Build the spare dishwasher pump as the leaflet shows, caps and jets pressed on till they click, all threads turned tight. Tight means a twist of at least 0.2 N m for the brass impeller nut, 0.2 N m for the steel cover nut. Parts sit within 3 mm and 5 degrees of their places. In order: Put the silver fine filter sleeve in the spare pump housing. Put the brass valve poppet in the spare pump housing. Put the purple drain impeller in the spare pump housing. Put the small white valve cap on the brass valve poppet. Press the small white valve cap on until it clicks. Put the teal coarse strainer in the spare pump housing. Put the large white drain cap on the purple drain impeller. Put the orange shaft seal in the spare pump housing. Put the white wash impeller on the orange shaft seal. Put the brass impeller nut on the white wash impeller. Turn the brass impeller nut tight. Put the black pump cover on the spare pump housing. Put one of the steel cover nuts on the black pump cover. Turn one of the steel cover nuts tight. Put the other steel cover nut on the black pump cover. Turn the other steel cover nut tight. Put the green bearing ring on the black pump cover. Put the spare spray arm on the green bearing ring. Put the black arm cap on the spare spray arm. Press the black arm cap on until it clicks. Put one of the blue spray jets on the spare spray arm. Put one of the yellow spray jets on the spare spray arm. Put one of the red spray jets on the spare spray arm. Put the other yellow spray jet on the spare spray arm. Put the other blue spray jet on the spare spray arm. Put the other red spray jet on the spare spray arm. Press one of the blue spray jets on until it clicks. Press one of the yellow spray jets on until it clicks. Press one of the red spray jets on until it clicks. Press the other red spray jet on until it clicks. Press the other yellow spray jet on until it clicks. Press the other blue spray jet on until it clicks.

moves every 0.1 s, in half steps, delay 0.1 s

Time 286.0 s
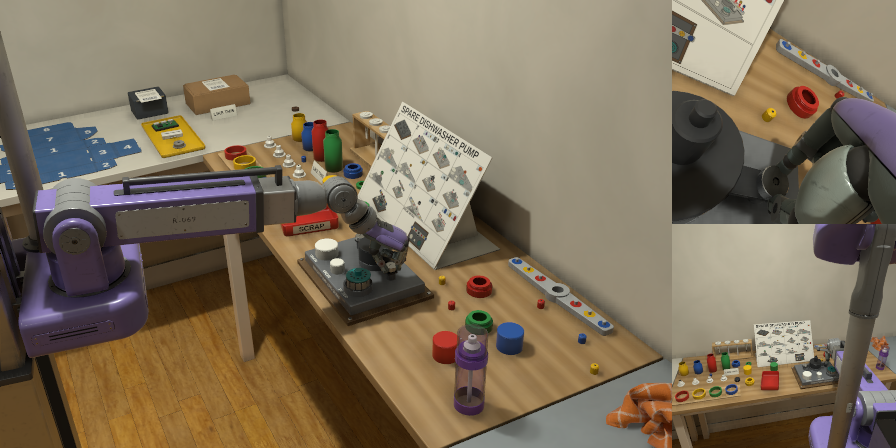C530 R519736605500600500600500500000t508534620i516563622m507533570r492529564l483531557e468684594

R496496507500518502500
R498498500500500500500t513541473i510454474
Rt512534476
Rt509528481i510457471
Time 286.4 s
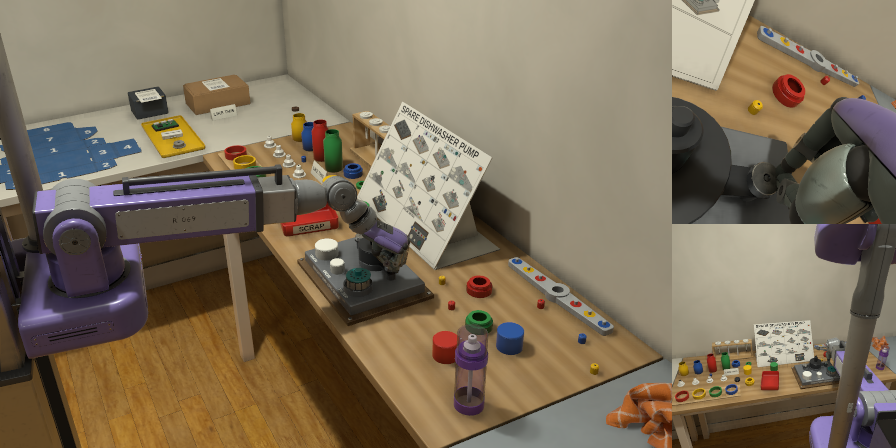C530 R520736603500600500600500496000t512552613i517556621m507533570r492529564l483531557e468684594

Ri510457471
hold
Rt510526482i510456470
hold
R488498518t510520486i509461476m500500502r500501500l500500502
R484498527t507500500i503482493m500502505r500501506
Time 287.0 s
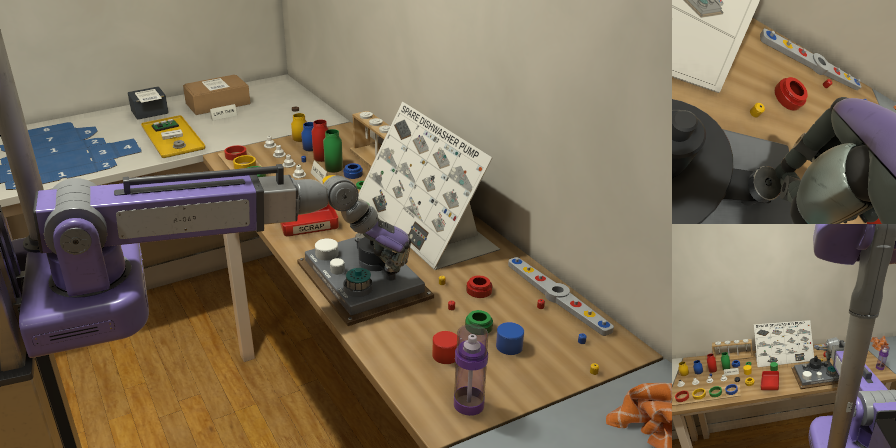C530 R520736603500600500600500496000t510554614i517556621m506533570r492529564l483531557e468683595

R483498529t505476507i499508501m500500511l500500508
Rt505468509i499515502m500501510r499502511l500501509
Rt508463510i499516501
Rt511460510r500501506
